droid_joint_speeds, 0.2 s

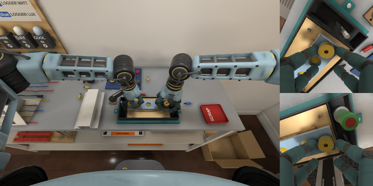R joints 100 42 -111 117 -83 74 -2, 382 -123 888, -10 3 -99, -30 -96 0, 28, tips 18 -22 131, 19 22 131, -19 21 131, -19 -22 131. L joints 91 29 -100 111 -96 75 119, 410 31 887, 6 -9 -99, 81 59 0, 27, tips 18 22 131, 19 -22 131, -19 -21 131, -19 21 131. Torso joints 674. Base. Head 0 55. Camera 126 0 1363, 57 0 -82, 0 -100 0

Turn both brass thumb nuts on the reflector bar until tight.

[0.00, 0.00, 0.00, 0.00, 0.00, -0.02, 0.16, 0.92, 0.000, 0.018, -0.004, 0.000, -0.022, 0.000, 0.000, -0.020, 0.000, 0.000, 0.025, 0.000, 0.02, -0.01, -0.02, -0.02, 0.04, -0.03, -0.18, 0.93, 0.000, -0.018, -0.004, 0.000, 0.025, -0.005, 0.000, 0.021, 0.000, 0.000, -0.023, 0.000, 0.003, 0.000, 0.000, 0.00, 0.00, 0.00]
